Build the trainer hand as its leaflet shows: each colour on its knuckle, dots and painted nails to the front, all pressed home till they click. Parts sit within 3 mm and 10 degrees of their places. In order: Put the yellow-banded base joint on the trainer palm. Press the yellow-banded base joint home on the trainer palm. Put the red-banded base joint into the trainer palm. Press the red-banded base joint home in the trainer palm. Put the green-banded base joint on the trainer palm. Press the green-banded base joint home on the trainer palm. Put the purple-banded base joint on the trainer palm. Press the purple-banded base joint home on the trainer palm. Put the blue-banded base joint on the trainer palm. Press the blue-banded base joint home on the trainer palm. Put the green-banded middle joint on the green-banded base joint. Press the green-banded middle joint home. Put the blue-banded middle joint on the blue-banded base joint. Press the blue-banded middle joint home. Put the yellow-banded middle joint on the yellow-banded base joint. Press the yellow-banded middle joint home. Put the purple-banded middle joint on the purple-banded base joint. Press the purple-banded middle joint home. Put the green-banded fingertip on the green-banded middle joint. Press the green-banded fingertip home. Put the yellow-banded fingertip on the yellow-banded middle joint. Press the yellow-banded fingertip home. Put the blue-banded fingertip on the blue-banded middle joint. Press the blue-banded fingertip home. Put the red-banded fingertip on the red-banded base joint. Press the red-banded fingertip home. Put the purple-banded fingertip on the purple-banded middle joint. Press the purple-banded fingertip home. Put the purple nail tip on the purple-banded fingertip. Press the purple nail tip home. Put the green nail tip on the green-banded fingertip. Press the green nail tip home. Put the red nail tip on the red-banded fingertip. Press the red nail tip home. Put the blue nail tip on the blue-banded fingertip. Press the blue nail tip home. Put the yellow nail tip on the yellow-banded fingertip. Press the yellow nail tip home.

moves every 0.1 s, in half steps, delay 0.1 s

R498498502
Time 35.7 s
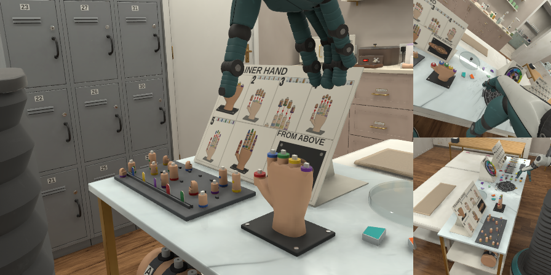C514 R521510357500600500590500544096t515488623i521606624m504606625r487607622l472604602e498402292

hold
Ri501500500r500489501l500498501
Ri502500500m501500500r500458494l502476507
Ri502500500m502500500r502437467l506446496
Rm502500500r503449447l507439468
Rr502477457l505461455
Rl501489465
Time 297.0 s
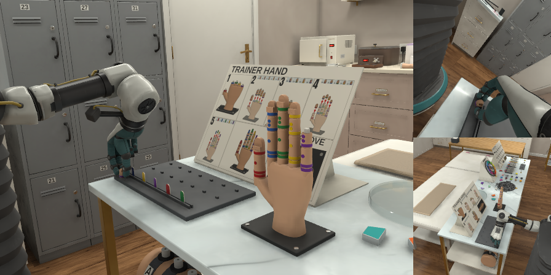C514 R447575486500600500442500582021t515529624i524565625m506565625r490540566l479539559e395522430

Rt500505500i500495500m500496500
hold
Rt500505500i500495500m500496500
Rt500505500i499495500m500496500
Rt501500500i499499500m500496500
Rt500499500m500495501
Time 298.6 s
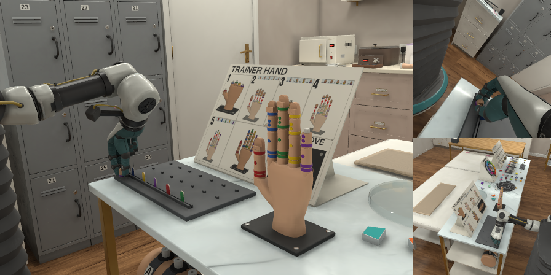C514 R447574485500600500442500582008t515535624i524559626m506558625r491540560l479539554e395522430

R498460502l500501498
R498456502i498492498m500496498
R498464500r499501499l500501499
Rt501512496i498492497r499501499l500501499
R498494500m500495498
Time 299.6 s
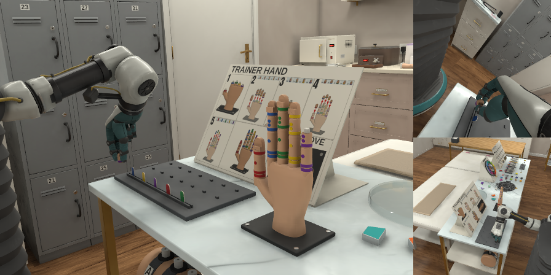C514 R447565485500600500442500582007t514536624i524559626m506558625r490543556l478541551e396521429

R547454472500522502500
R561450461500530502500
R574444452500534502500
R580442449502538502500
R583440448502540502500
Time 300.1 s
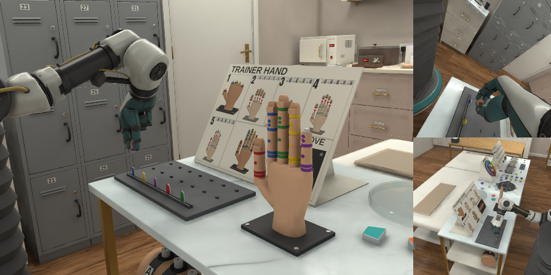C514 R459555478499600500458500591007t514536624i525558626m506559624r490543556l478541551e406518417

R585440448502540502500
R586438450502540502500
R583440448502540500500t502513496i497491497m500494498
R583442448500540500500
R581442449500540500500
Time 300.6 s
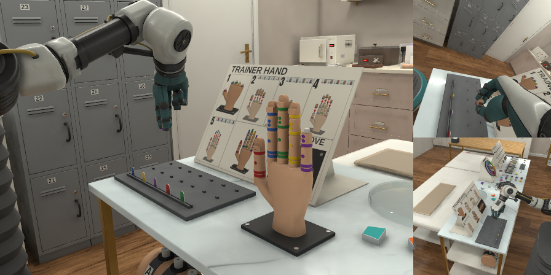C514 R480541465498600502491498600007t514536624i525558626m506559625r490543556l478541551e421506397

R583440448502540502500
R583440446502540500500
R583440445502540500500
R581442445502540500500
R580444443502540500500
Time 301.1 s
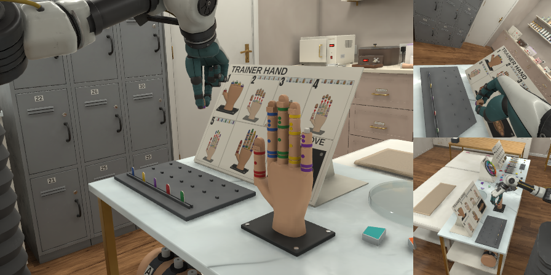C514 R501527452498600504525497597007t514536624i524559626m506558625r490543556l478541551e430493387

R581446437502540500500
R576450434502540500500
R575454426502540500500
R570460421500540500500
R566466411500540498500
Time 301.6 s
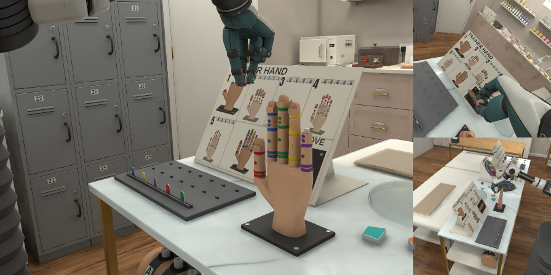C514 R521515436499600507556495583007t514536624i524559626m506558625r490543556l478541551e436482383

R557476407502540498500
R547490401502540498500
R540508396502542498500
R534526403502540498500
R526542425500534500500
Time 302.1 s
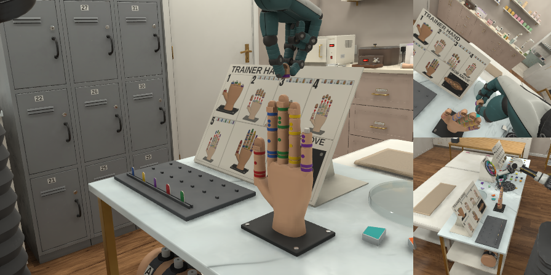C514 R535512412502600508580494559007t514536624i524559626m506558625r490543556l478541551e438475377

R515552452500528500500
R506548478500518498500
R500538492
R498520500
R496508503
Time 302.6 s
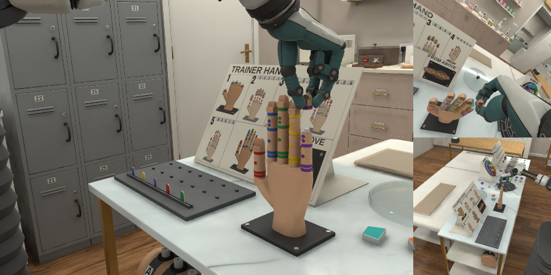C514 R540523400504600508591493541007t514536624i524559626m506558625r490543556l478541551e436477378

R496500501
R496498501500502500500
hold
hold
hold
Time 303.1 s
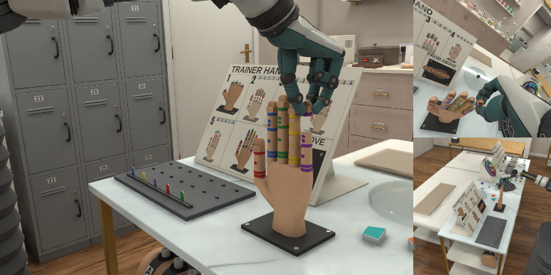C514 R540525400504600508591493541007t514536624i524559626m506558625r490543556l478541551e436478378

hold
hold
R494496501
hold
R494494501
R496494503
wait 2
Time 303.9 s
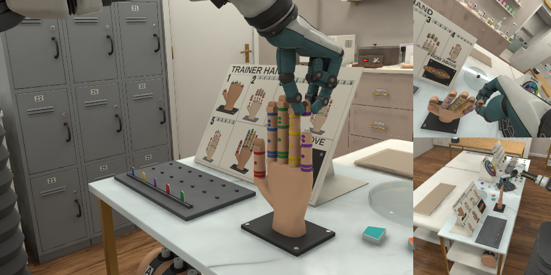C514 R540524401505600508591493541007t514536624i524559626m506558625r490543556l478541551e435478377

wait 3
R498500500498500502500
R498506500499500504500
R500510500499500506500
R498512500
R498512500498500502500
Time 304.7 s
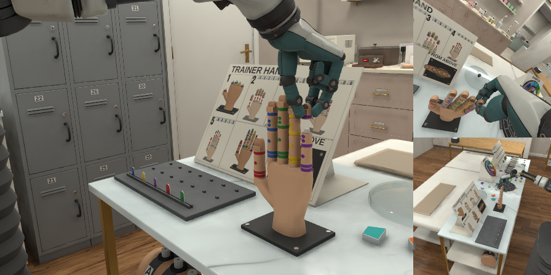C514 R540526400502600508591495541007t514536624i524559626m506558625r490543556l478541551e437479380

R496510501
R496508501
R496506501
R496504501
R496502501
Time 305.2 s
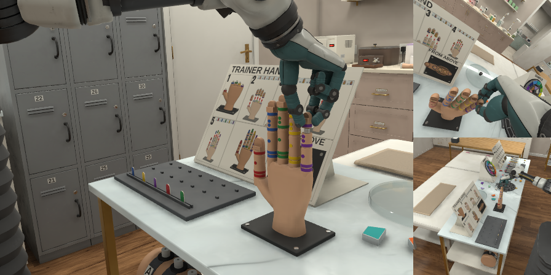C514 R540529400501600507591497541007t514536624i524559626m506558625r490543556l478541551e437481382

R496502501
R496504501
hold
hold
hold
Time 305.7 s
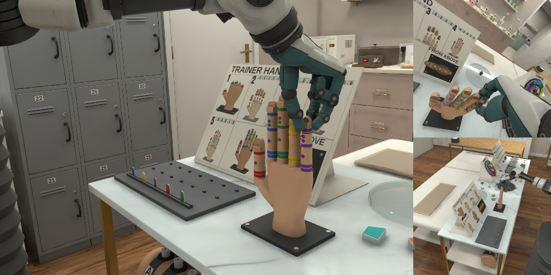C514 R540531400501600507591497541007t514536624i524559626m506558625r490543556l478541551e437481383

Rt502510497i499493498m500495498
Rt501503499i500498499m500498499
Rt500499500i500501500m500501500
Rt499497500i499503500m500503500
Rt499495500i500505500m500506500
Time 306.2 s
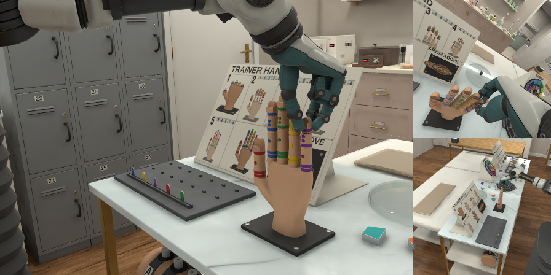C514 R540531400501600507591496541010t515534624i524560626m506559625r490543556l478541551e437481383

Rt500494499i499506499m500507500r500498503l500500503
Rt500496500i500504500m500504501r500499503l500499503
Ri500501500m500501500r500498506l501498506
R496494501r500499504
R496482503l500500503
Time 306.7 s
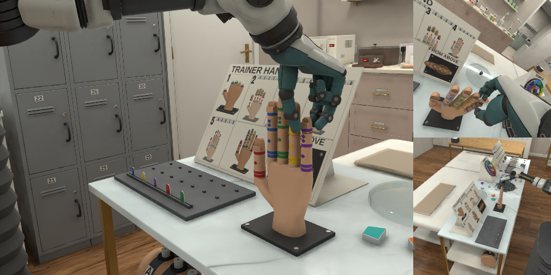C514 R540531400501600507591497541022t514528624i524566626m507565625r490541561l479540556e437481383

R498468502r500500502l500500502
R506458507494502501500r500500502l500500502
R512458510490500500500r500500502
R519474514490500500500r500500502
R519490514492500500500
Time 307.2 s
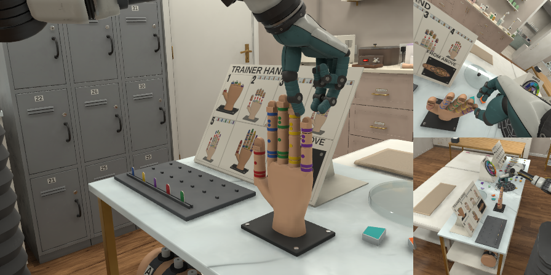C514 R542524401501600503591498541021t514528624i524565626m506565625r490541564l478539559e439480384

R513502512
R503504505r500499501
R498504500
R494506501500500500500
R494508501
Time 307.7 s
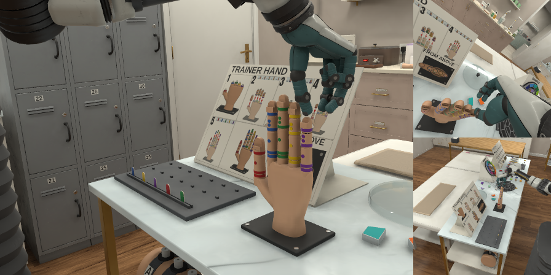C514 R545525403500600500591500540021t514528624i524565626m506565625r490540566l478539559e443481391

R496512501
R496516501t501500500
R496522501
R496524499
hold
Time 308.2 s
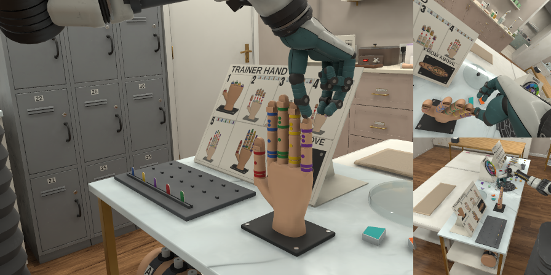C514 R544526402501600500591499540020t515529624i524565626m506565625r490540566l478539559e443481392

R496522501
hold
Rt500498501
R496522503
hold
R496520503t499497502
R496514503
R496508503t499496502
R496500503
R496492503
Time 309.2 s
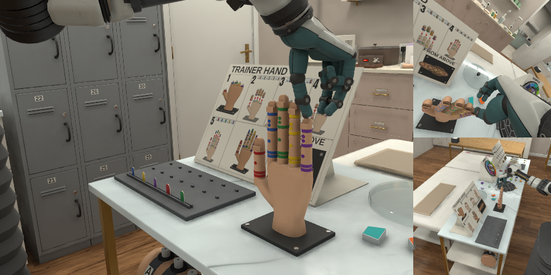C514 R544526402500600500591500540020t515530625i524565626m506565625r490540566l478539559e443481392

R496484501t500496501
R494476501t500499500
R495476503t500501499
R494484501t500502499
hold
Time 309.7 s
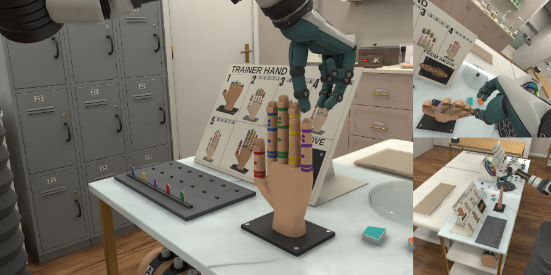C514 R544523402500600500591500540022t515528625i524565626m506565625r490540566l478539559e442480390

hold
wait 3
Rt500496500i500506501m499496498
Rt500484502i498519503m499485486
Rt500470501i494532501m499478467
Rt501467498i495531497m500483460
